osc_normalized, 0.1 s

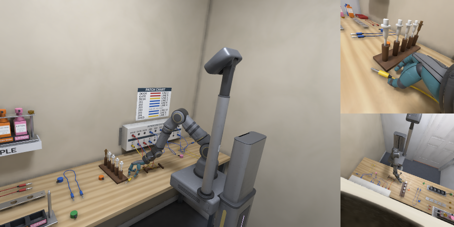R 424 283 27, -24 52 -82, 91 42 0, 15, tips 13 20 104, 13 59 105, 6 36 62. Base. Camera -511 926 777, 69 -68 -26, -68 -73 11

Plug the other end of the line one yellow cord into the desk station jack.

[-0.002, 0.010, -0.017, 0.000, 0.000, 0.000, 0.62, 0.000, 0.000, 0.000, 0.000, 0.000, 0.000, 0.000, 0.000, 0.000, 0.000, 0.000, 0.000]
